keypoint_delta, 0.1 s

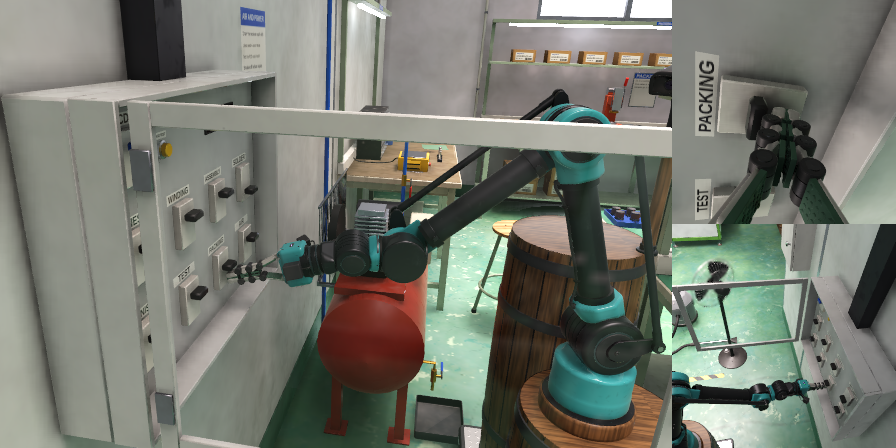R -200 475 1019, -96 26 9, 26 96 -3, 0. Camera 1521, 1 33 94, 100 -3 0

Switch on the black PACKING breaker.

R503492500498495500500504500
